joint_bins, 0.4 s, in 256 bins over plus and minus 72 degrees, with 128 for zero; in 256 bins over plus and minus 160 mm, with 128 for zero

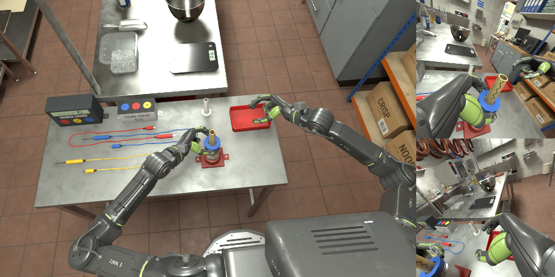R joints 53 42 -55 105 -122 41 -105, 544 -34 185, 1 83 -56, 100 -1 1, 45, tips 15 17 124, 24 77 126, 6 77 125, -10 40 66, -22 39 59. L joints 28 60 -38 119 69 -35 61, 462 131 144, 0 -81 -58, -100 0 0, 50, tips 16 -14 124, 24 -79 125, 6 -78 125, -10 -41 56, -22 -42 51. Torso joints 452. Base. Camera 66 168 995, 44 -3 -90, -10 -99 -1

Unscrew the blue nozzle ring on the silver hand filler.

128 128 128 128 128 128 128 120 128 128 128 128 128 128 128 128 128 128 128 128 128 128 128 99 96 153 152 50 85 180 93 128 128 128 128 128 128 128 128 128 128 127 128 128 128 128 129 128 128 128
